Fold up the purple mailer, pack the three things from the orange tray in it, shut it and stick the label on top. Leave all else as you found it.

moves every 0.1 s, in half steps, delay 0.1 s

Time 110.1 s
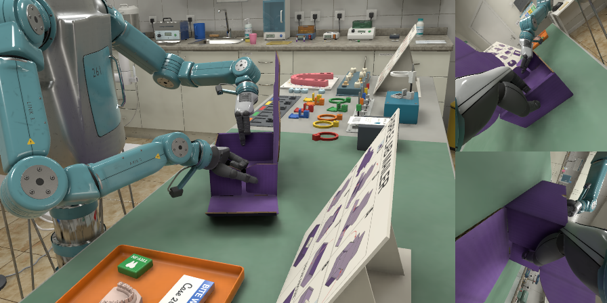C521 R509605487586550493508499600000t515536624i516553626m507545563e416576417 L505601542499598479501521598000t516464623i516446625m507456568e448562610

R504470495t500492500i499510500m500498503 Lm500500497
R503432490500500497500t500485500i499516500m500499504
R495422469507494507500t500482500i499518500m500499507 Lm500499498
R485442447514488517500t500488500i500514500
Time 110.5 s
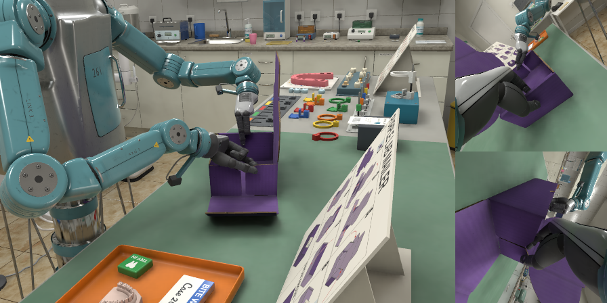C521 R509596486586550494508498600014t515525624i516565626m507544566e417574414 L505601542499598479501521598000t516464623i516446625m507456565e448562610

R480468433518484522500t500496500i500507500m500500502
R480488433518484522500m500500504
R487498448514488517500
R495502462511494512500
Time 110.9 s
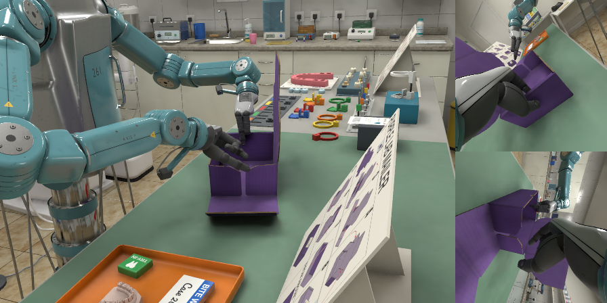C521 R504590474578562510498487599026t515518624i515575626m507544572e420554395 L505601542499598479501521598000t516464623i516447625m507455564e448562610

R497502475507494510500
R495502476506494508500e517440478
R496502473506496508500e512448482
R496504473504496509500e502464486
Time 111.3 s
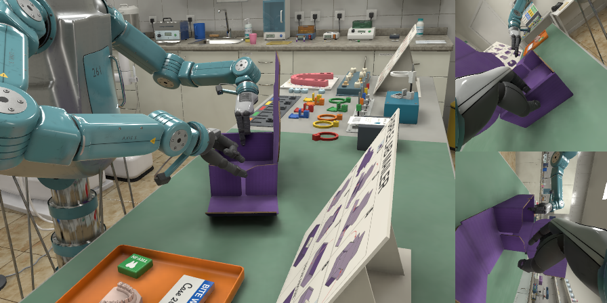C521 R503590468573566517495481598026t515518624i515575626m507544574e423540388 L505601542499598479501521598000t516464623i516447625m507455564e448562610

R495504472507496510500e489484491
R491500460511492512500e470502492
R485500452514488517500
R484500443517486520500
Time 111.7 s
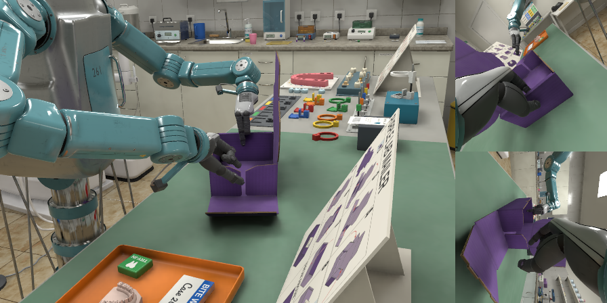C521 R500590461566571524492475596026t515518624i515575626m507544574e420536386 L505601542499598479501521598000t516464623i516447625m507455564e448562610

R483500434519484523500
R482500429522484524500
R482502429522484524500
R490518444519484523500
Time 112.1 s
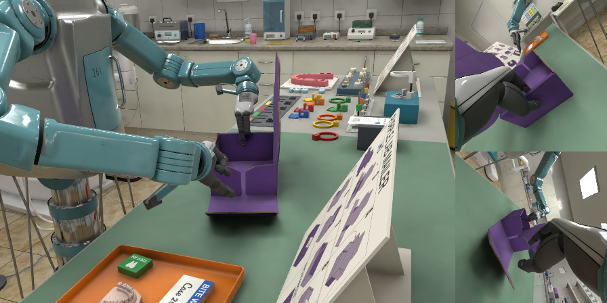C521 R495590447550576541487459590026t515518624i515575626m507544574e415536385 L505601542499598479501521598000t516464623i516447625m507455564e448562610

R501540467515486521500
R513550494510490515500
R517548517
R515534521
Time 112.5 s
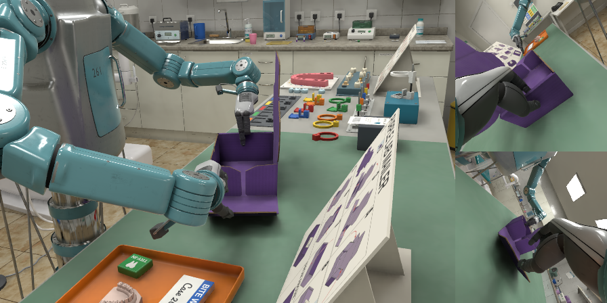C521 R495598442537576554484448584026t515518624i515575626m507544574e420544389 L505601542499598479501521598000t516464623i516447625m507455564e448562610

hold
hold
hold
hold
hold
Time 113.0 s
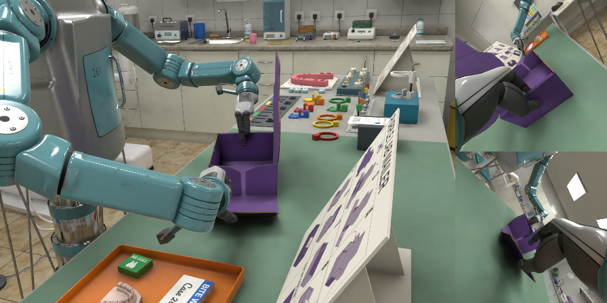C521 R497601444537576553485449585026t515518624i515575626m507544574e422547391 L505601542499598479501521598000t516464623i516447625m507455564e448562610

R503502500
hold
R502502499
R502502499
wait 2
R506512508
R514528520501500502500t500501500i500498500
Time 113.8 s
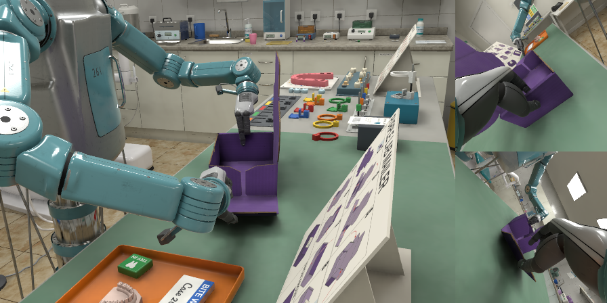C521 R497601444537576553485449585026t515518624i515575626m507544574e423547391 L505601542499598479501521598000t516464623i516447625m507455564e448562610

R518534522t500506500i500494500
R514530520i500494500
R508518511t500505500i500494500
R505506507497502500500t500504500i500494500
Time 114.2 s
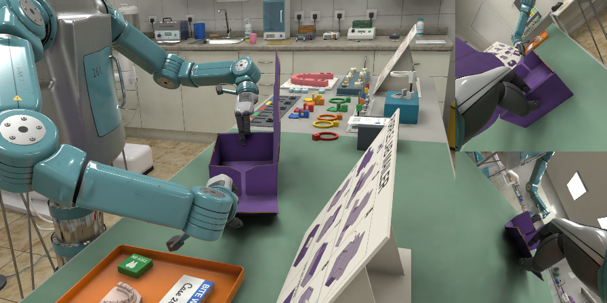C521 R500607448536576554485448584019t515523624i516570626m507544574e426552396 L505601542499598479501521598000t516464623i516447625m507455564e448562610

R502498503496502501500t500504500i500493500
R501496502495502503500t500504500i500493500
R502492503493502505500t499505500i500493500
R503490508491504504500t500505500i501493500
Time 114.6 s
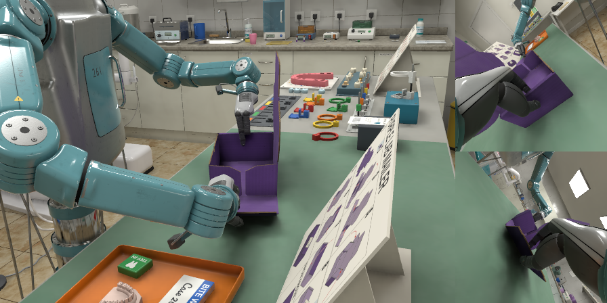C521 R500607449536578551486450586011t516527625i516562626m507544574e426552395 L505601542499598479501521598000t516464623i516447625m507455564e448562610

R502488513487506506500t500505500i501493500
R502486516483508507500t500505500i501493499
R502482520480508509500t500505500i501494499
R502482523478508511500t500505499i501494498
